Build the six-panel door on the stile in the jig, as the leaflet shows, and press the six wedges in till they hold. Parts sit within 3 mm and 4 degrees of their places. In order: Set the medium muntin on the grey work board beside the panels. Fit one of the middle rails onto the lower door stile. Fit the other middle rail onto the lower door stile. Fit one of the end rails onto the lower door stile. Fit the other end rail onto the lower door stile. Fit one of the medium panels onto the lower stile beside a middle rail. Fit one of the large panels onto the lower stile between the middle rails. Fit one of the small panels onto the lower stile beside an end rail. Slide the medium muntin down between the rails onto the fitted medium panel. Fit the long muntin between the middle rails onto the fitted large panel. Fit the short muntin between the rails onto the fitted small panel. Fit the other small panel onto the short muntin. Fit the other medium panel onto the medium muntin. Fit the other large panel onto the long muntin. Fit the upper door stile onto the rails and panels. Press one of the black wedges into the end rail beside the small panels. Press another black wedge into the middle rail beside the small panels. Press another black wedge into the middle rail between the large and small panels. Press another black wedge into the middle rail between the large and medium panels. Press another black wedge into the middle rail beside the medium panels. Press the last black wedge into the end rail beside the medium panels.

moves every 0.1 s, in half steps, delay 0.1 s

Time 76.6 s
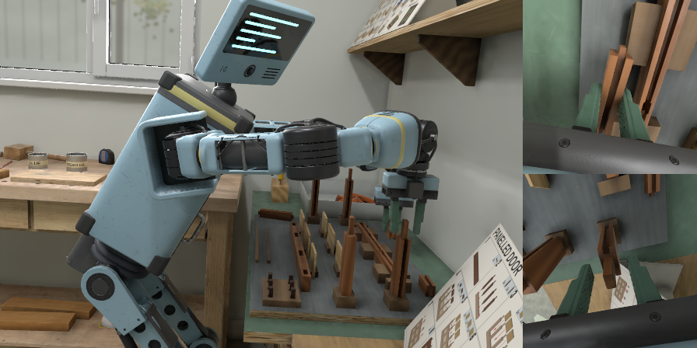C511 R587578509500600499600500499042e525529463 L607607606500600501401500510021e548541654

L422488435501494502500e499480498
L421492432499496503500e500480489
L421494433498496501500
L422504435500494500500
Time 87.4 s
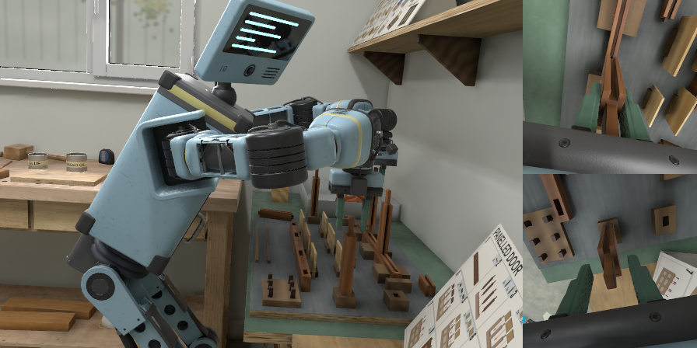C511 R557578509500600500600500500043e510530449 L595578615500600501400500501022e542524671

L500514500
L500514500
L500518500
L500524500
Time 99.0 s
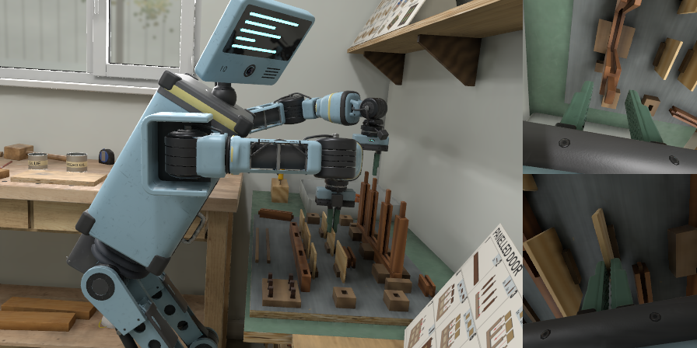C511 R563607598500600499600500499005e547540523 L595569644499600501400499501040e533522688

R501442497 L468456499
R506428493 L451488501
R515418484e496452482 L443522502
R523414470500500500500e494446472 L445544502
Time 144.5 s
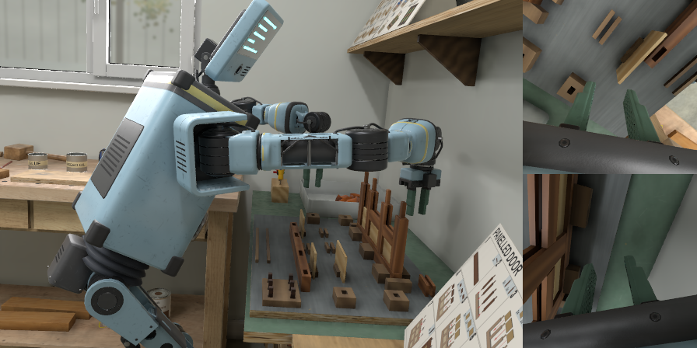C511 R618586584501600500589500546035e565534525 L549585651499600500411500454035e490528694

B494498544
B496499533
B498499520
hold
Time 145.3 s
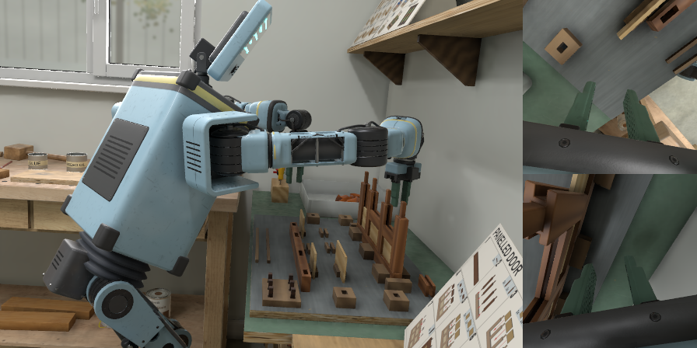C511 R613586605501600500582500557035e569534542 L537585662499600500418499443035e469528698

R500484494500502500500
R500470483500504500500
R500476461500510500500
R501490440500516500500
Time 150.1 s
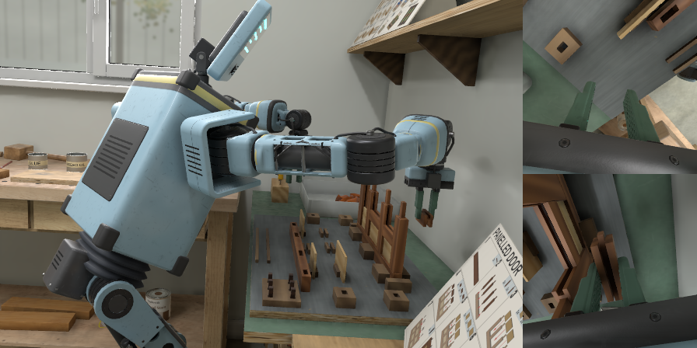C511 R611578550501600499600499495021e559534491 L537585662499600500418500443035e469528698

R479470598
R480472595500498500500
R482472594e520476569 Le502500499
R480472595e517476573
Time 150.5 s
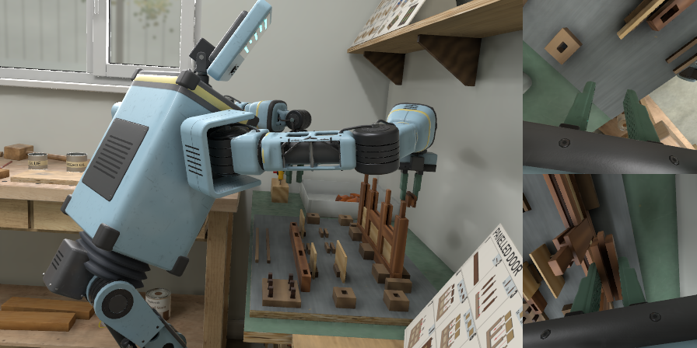C511 R607572571500600499600500496021e565531505 L537585662499600500418499443035e469528698

R480470595500498500500e512478577
R481472597e510480584
R480472595500498500500e505478586
R480470595502498499500
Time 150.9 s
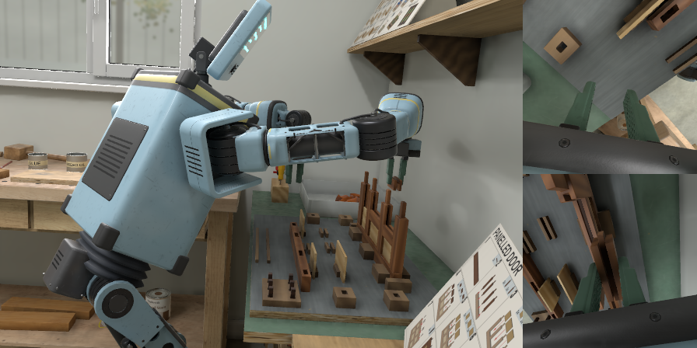C511 R603565592500600499600500497021e568526523 L537585662499600500418500443035e469528698

R480472595
R481468597502498499500
R482474594
R483480590
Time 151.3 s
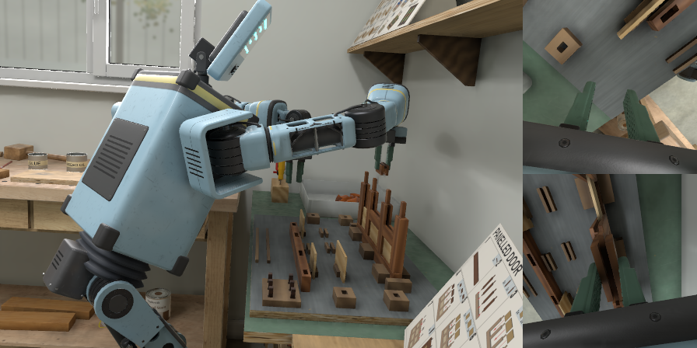C511 R599559613500600500600500498021e567522543 L537585662499600500418500443035e469528698

R485500574499498498500
R488522554
R494534530e493510522
R499536513
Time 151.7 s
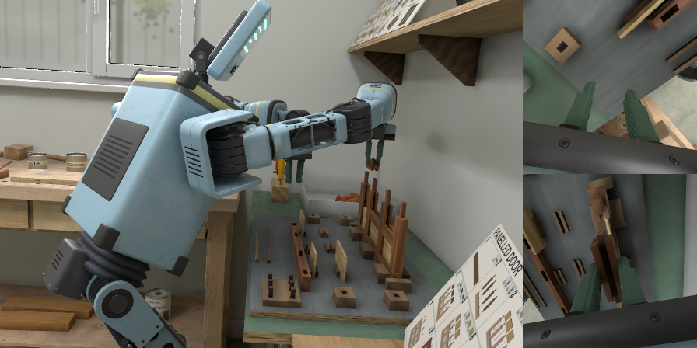C511 R595560628501600499600499499021e563521560 L537585663499600500418499443035e469528698

R499522503
hold
hold
hold
R502512499
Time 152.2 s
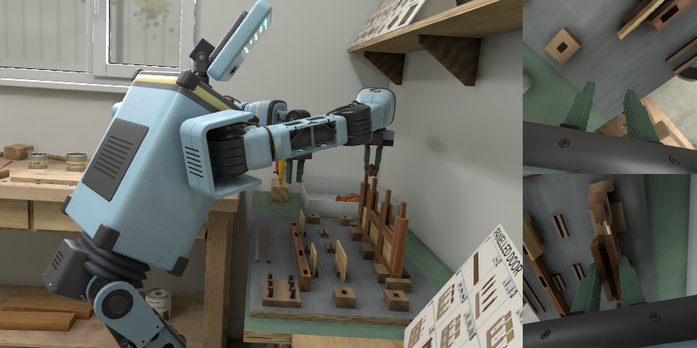C511 R595564629501600499600499499021e563523560 L537585662499600500418500443035e469528698

R502526499
R500538500
R500544500
R500538500
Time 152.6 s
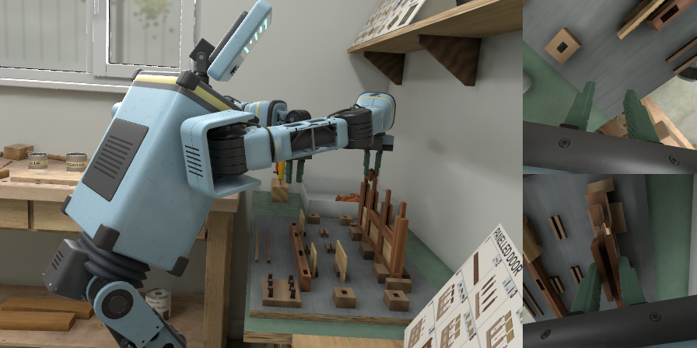C511 R596569629501600499600499499021e564526560 L537585662499600500418499443035e469528698

R501526502
R500522500
R500526500
R500538500
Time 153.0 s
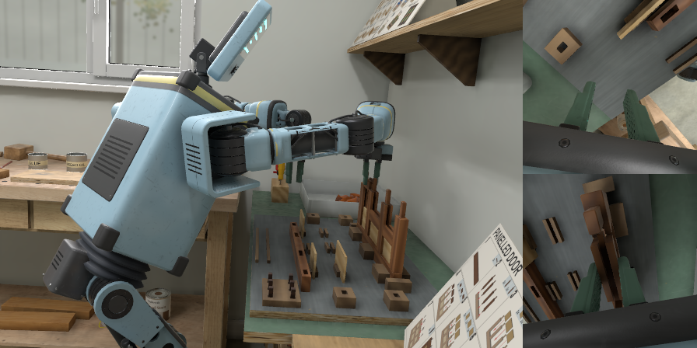C511 R596576629501600499600499499021e565529559 L537585662499600500418499443035e469528698

R500552500e503522492
R500558500e503524492
R500558500e502524495
R500546500
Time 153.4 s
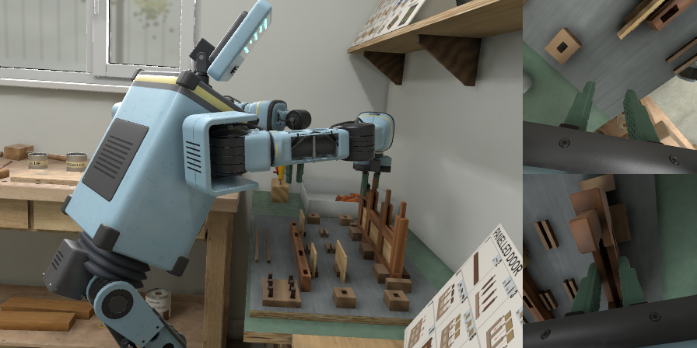C511 R596587629501600499600499499021e566534558 L537585662499600500418500443035e469528698

R500528500
R500522500
R500516500
hold
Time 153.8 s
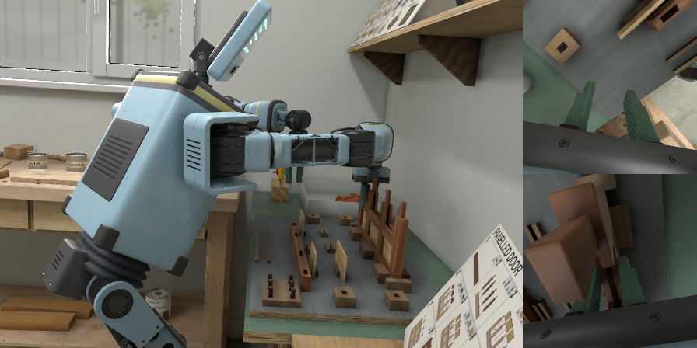C511 R596594629501600499600499499021e566538558 L537585662499600500418499443035e469528698

R500502500
hold
hold
R500502500500500500514
hold
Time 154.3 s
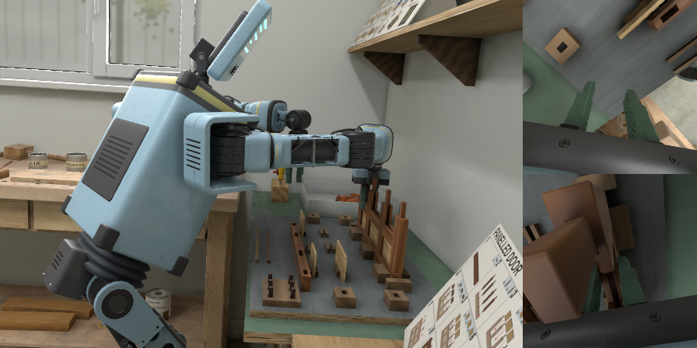C511 R596596629501600499600499499021e566538558 L537585662499600500418499443035e469528698

hold
hold
R500490500
R500476500
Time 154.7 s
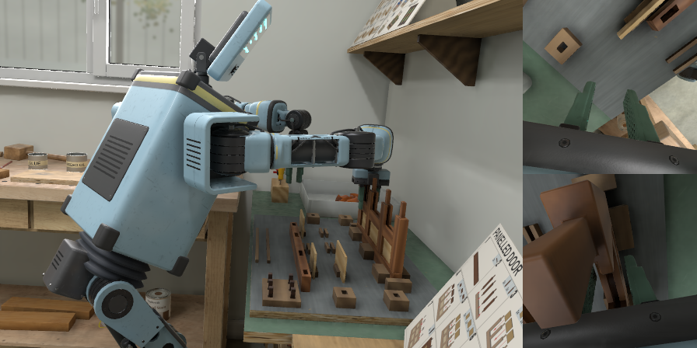C511 R596596629501600499600499499035e566539558 L537585662499600500418499443035e469528698

R500456500
R500438500
R498422501
R498416501e491452505
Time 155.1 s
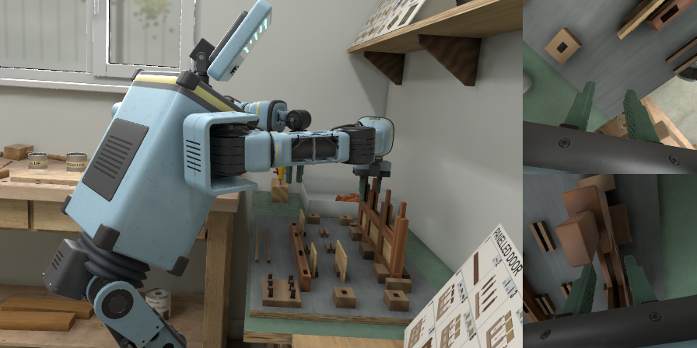C511 R596587629501600500600499499035e566534558 L537585662499600500418499443035e469528698

R500416500
R500422500
R500438500
R500454500
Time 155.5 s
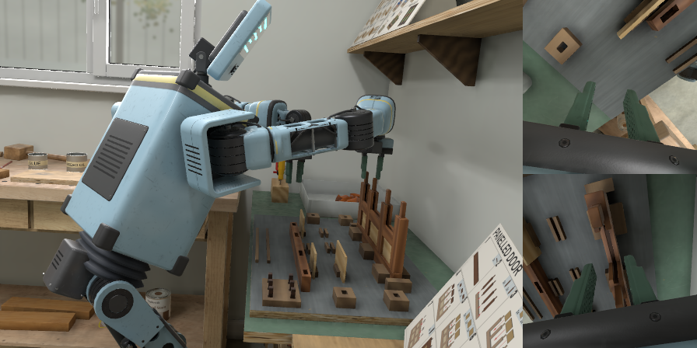C511 R596569629501600499600499499035e564525559 L537585662499600500418499443035e469528698

R500474500
hold
hold
hold
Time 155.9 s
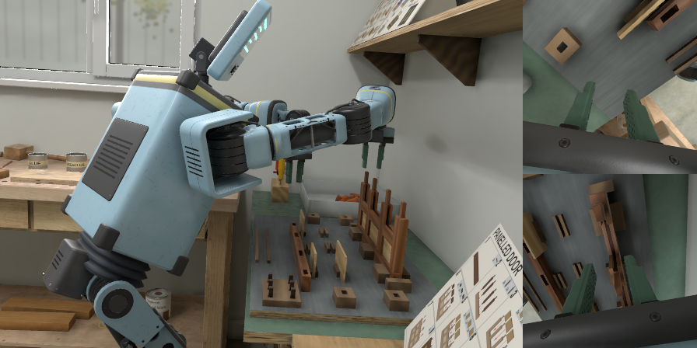C511 R595562629501600499600499499035e562522561 L537585662499600500418499443035e469528698

hold
R500500500 B500500499
B500499495
B499498486
B498497476
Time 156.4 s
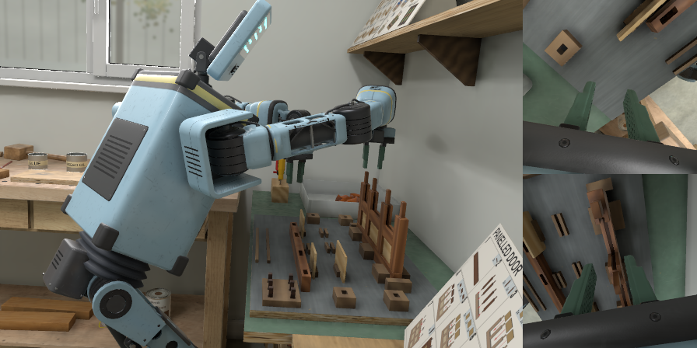C511 R596562627501600499600499498035e562522560 L538585661499600500417499444035e470528698

B497496467
B496495458
B495494450
B495493442
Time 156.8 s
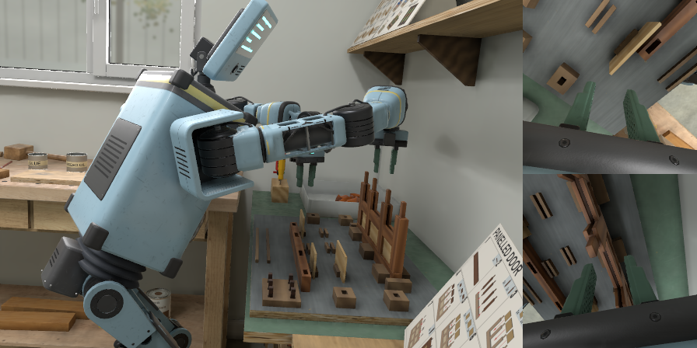C511 R601562607501600499599499487035e560522546 L547585647499600500412499453035e482528692

B495492436
B494491431
B493490426
B493490423
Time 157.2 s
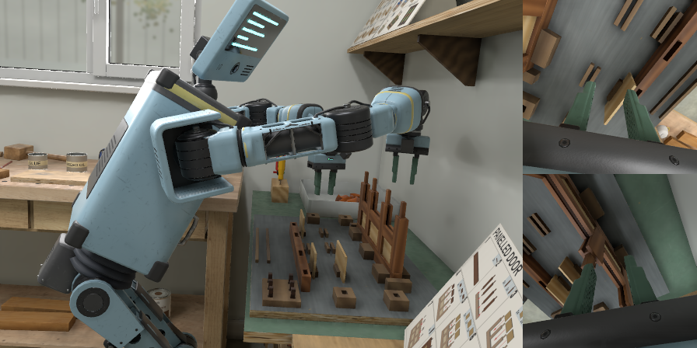C511 R604562568501600499594499467035e552522518 L559585619499600500404499472035e503528677

B493490422
B493491421
B493491422
B493491424
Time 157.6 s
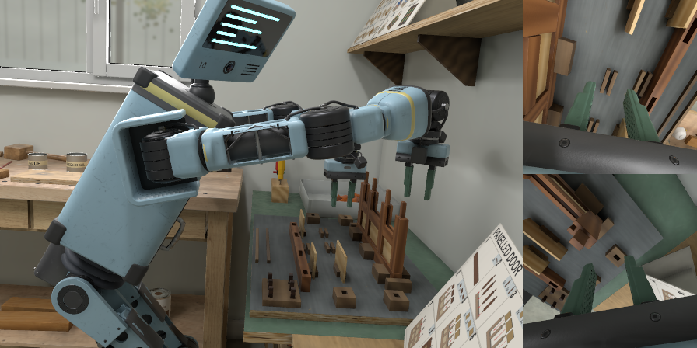C511 R597562523500600499584499445035e535522487 L566585583499600501400499496035e525528653

B493491427
B494491431
B495492436
B495493444
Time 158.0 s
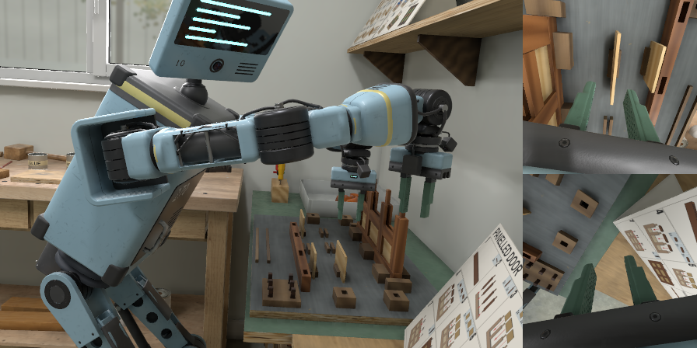C511 R582562484500600499570499428035e513522462 L564585549499600501402499518035e541528626

B495494451
B496495459
B498496468
B499497478
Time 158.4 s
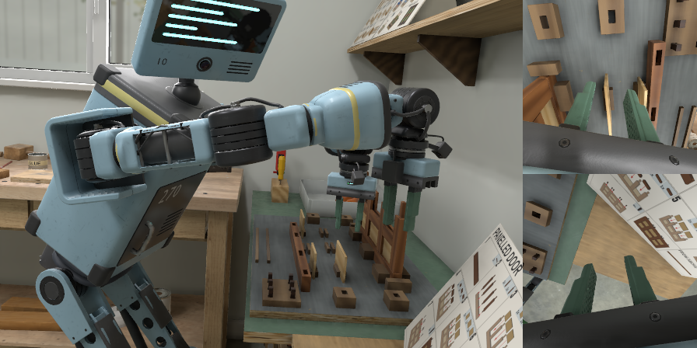C511 R567562461500600499559499419035e494522448 L559585528500600501405499532035e547528606

B499498487
hold
hold
hold
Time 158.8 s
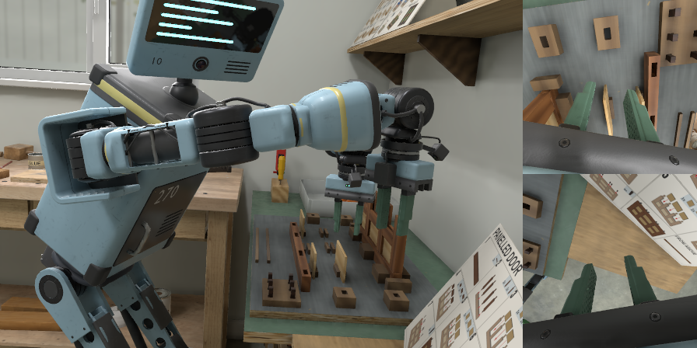C511 R563562456500600499556499417035e488522445 L557585523500600501406500535035e549528600

hold
hold
hold
hold
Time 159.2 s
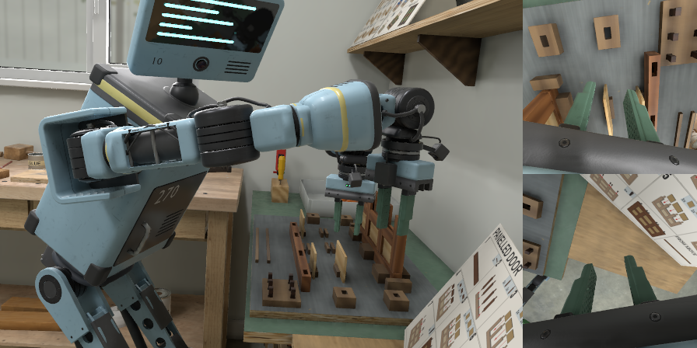C511 R563562456500600499556499417035e489522445 L558585524500600501406500535035e549528600

hold
L498486505500498500491
L494474513500496500500
L488484524500490500500
L481506539500484500500
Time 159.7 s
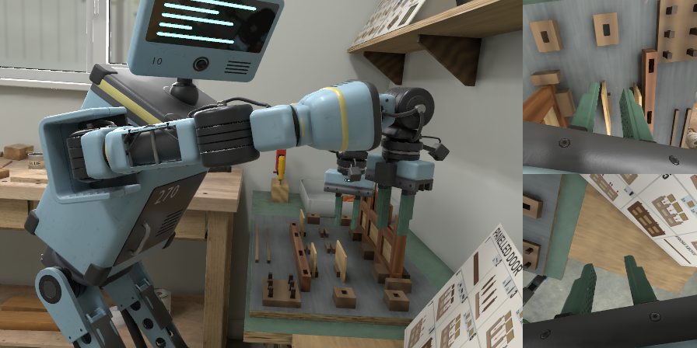C511 R563562456500600499556499417035e489522445 L557582526500600501406500533026e548526601

L471526560500480500500
L464538575500476500500
L458542582500474500500
L459544579500476500500
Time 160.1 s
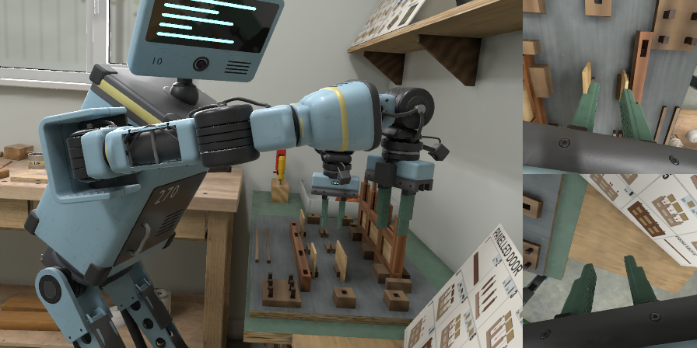C511 R564562456500600499556499417035e489522445 L550588540500600500401500517026e549528614

L468548563501480502500
L479550542501484502500e494518541
L489548521501490502500e497514516
L497538508e500516506
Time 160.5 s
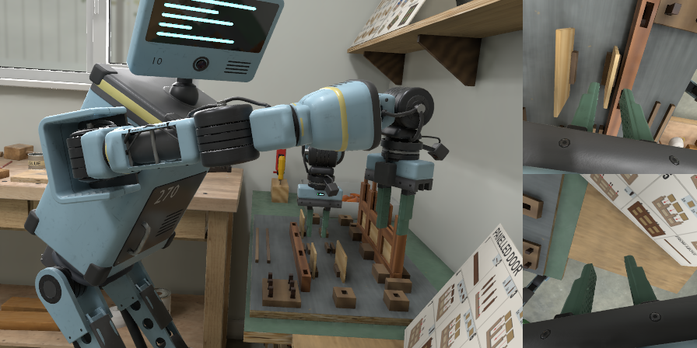C511 R564562456500600499556499417035e489522445 L543598552500600500400500502026e547533628

L498522501
L500508500
hold
hold
L500516500
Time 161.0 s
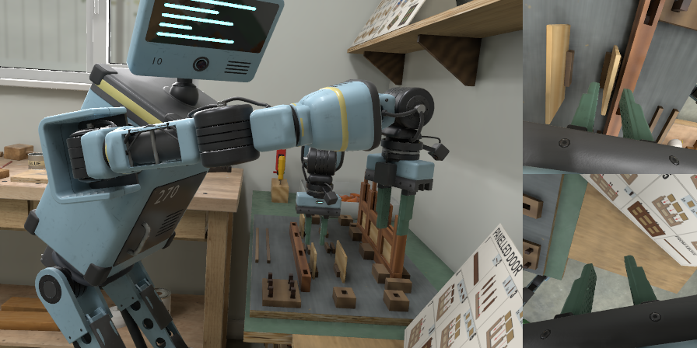C511 R563562456500600499556499417035e489522445 L543602552499600500400499502026e547535628

L500530500
L500536500
L500532500499500498474
L500520500
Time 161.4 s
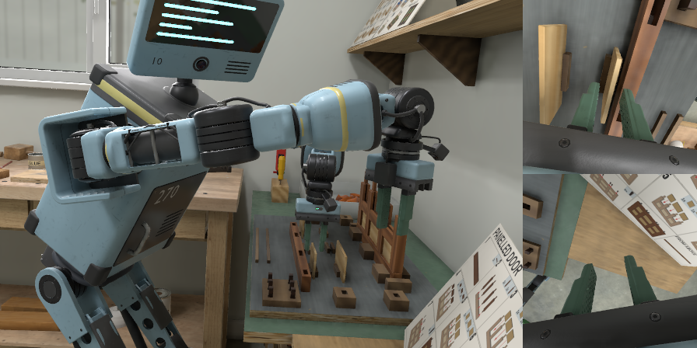C511 R564562456500600499556499417035e489522445 L543608552499600501400499502026e548538628

L500508500
hold
hold
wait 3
L500500500
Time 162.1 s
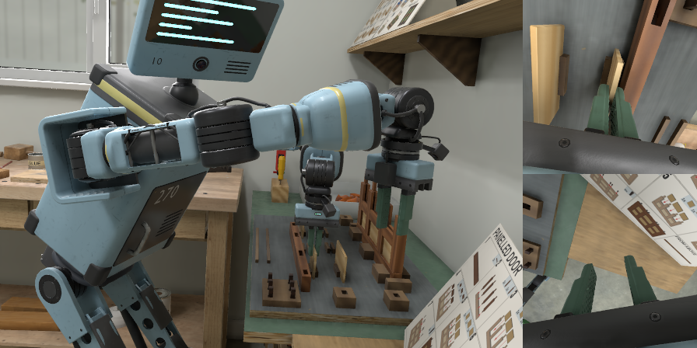C511 R563562456500600499556499417035e489522445 L543610552500600500400500502005e548539627

L500484500
L503464501
L509446512
L519436527
L532440550e482466548
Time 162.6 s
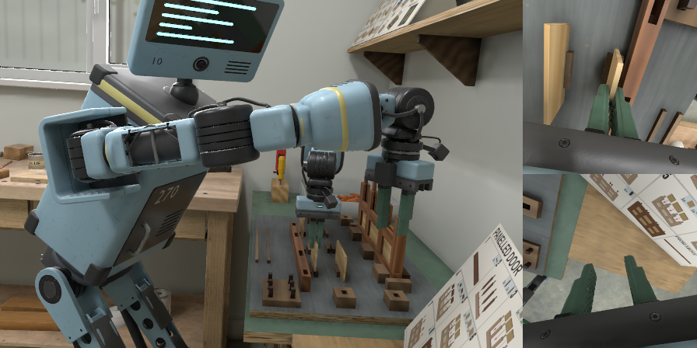C511 R563562456500600499556499417035e489522445 L544603553500600500400500502005e547536629

L545446568
L552448576
L552448576
L551448577
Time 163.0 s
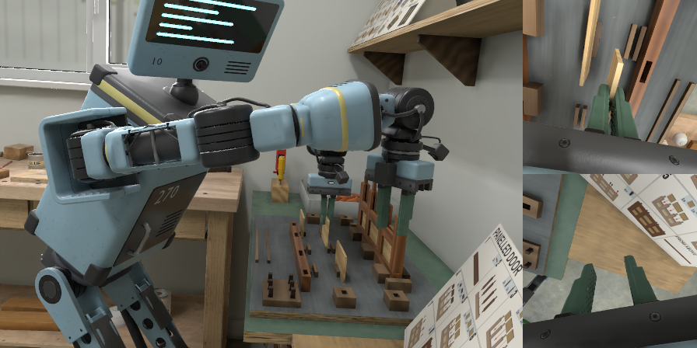C511 R564562456500600499556499417035e489522445 L553591567500600500400500502005e542531643

L551450577
L552450576502498499500e469484544
L552450576
L551448577
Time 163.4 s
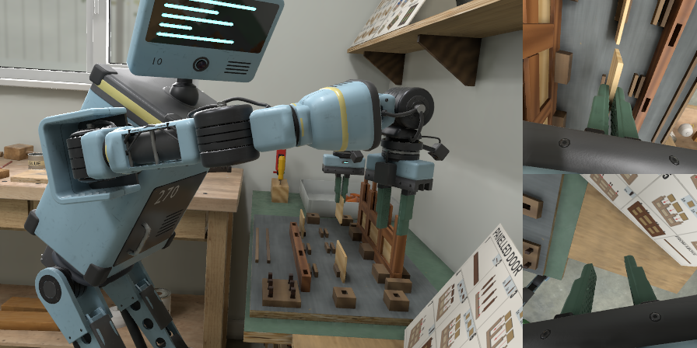C511 R563562456500600499556499417035e489522445 L565579584500600500400500501005e535528655

L551450577
L552448576
L552448575
L551450577
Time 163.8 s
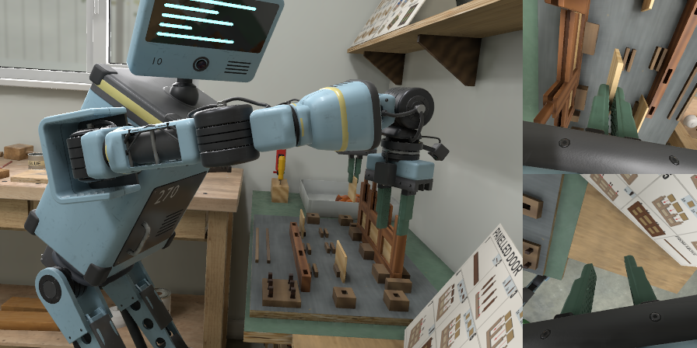C511 R564562456500600499556499417035e489522445 L576568601500600500400500501005e530527661

L551450577
L552450575e499480496
L550452571
L542462561
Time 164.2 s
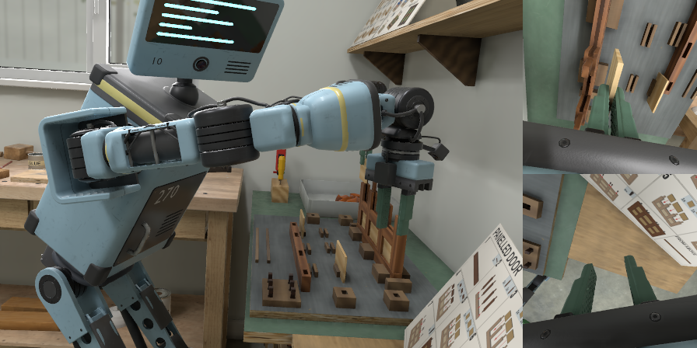C511 R563562456500600499556499417035e489522445 L588557618499600500400499501005e529525662

L534478549
L522502530
L510520515
L504518505
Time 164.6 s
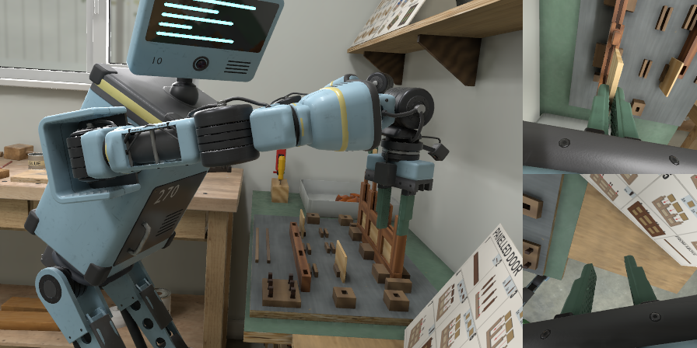C511 R564562456500600499556499417035e489522445 L595552629500600500400500501005e530523660

L502506499
hold
hold
L498514501
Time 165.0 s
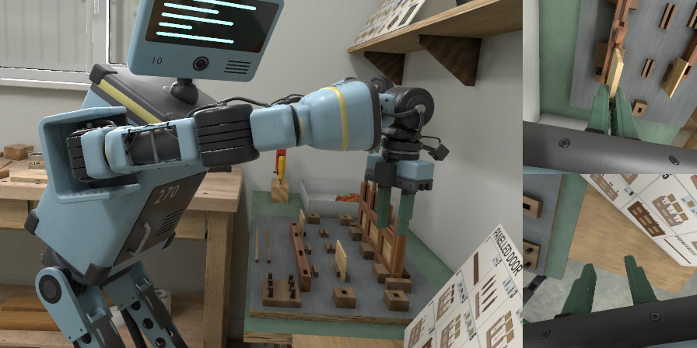C511 R563562456500600499556499417035e489522445 L596554629500600501400500501005e530524660

L498528501
L500542500
L500548500
L500542500
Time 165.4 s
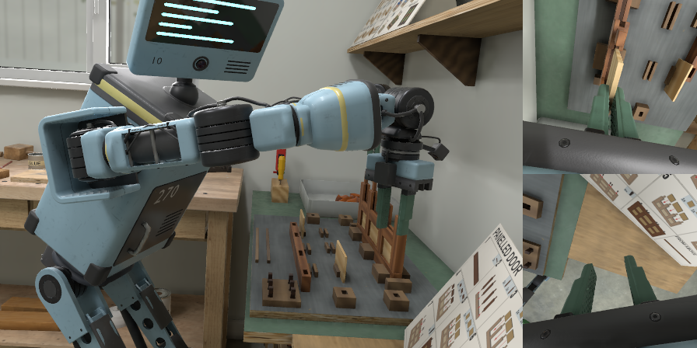C511 R563562456500600499556499417035e489522445 L595561629500600501400500501005e529526662

L500530500
L500530500
L500536500
L500546500
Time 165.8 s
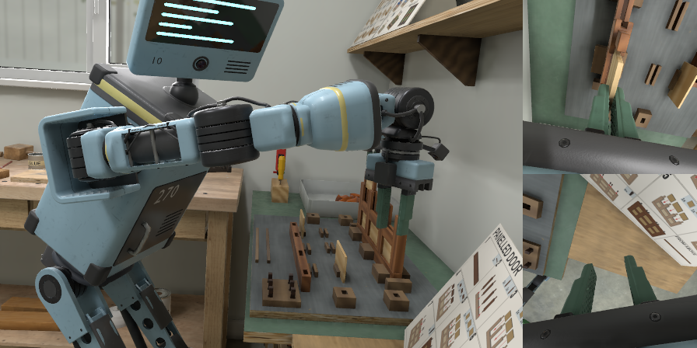C511 R563562456500600499556499417035e489522445 L595569629500600501400500501005e528529663

L500554500
L500544500e495508504
L500530500e497502503
L500520500
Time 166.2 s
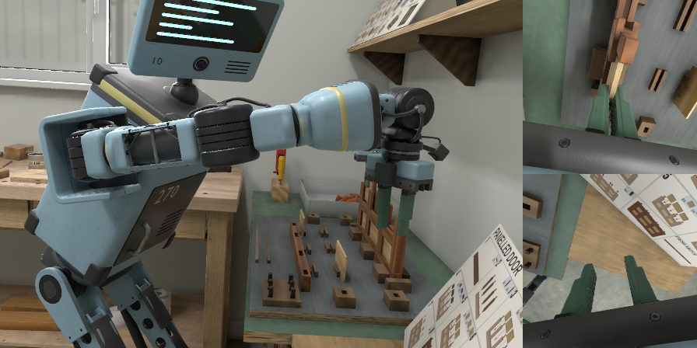C511 R564562456500600499556499417035e489522445 L595579629500600501400500501005e528532665

L498516501
L500510500
L500504500
hold
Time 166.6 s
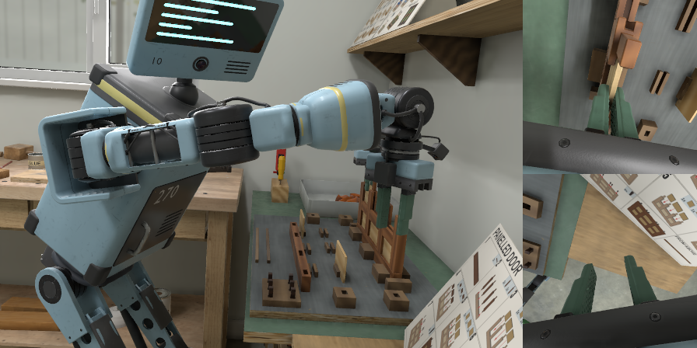C511 R563562456500600499556499417035e489522445 L595581629500600500400500501005e527533665

hold
L500504500501502502519
hold
L500502500500500500500
L500500500
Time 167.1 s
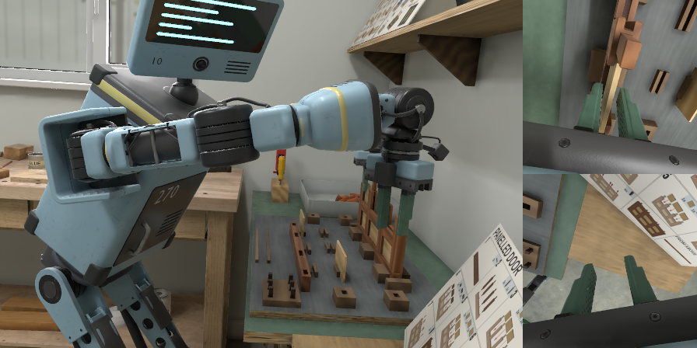C511 R564562456500600499556499417035e489522445 L595582629499600501400499502024e528533665

L500490500
L500474500
L498456501
L494444500500500500503
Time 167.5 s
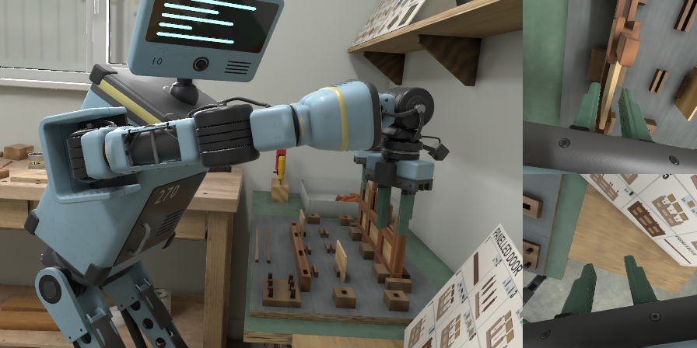C511 R564562456500600499556499417035e489522445 L595579629499600500400499501024e527532665

L480452503
L462476506
L442504509
L426528513
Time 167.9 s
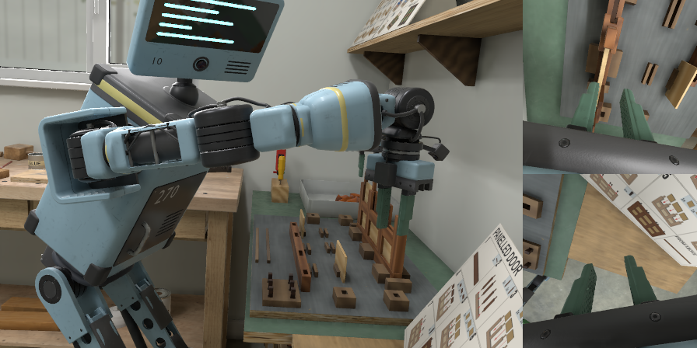C511 R564562456500600499556499417035e489522445 L590570630500600501400500501027e525530667

L418544514
L413550514
L411552512
L411550512
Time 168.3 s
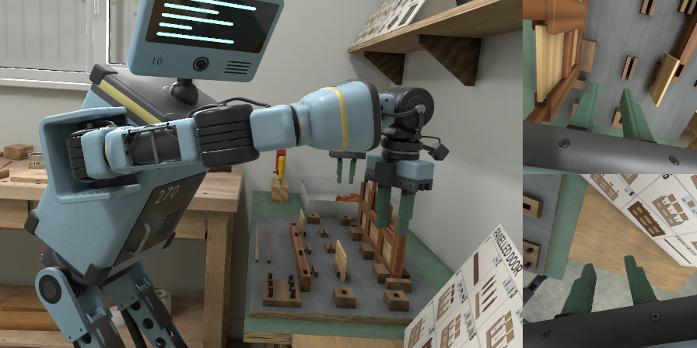C511 R563562456500600499556499417035e489522445 L573578633500600501400500501027e512536678

L411550512
L412550512
Re499500498 L421552513e433526525
L438558511
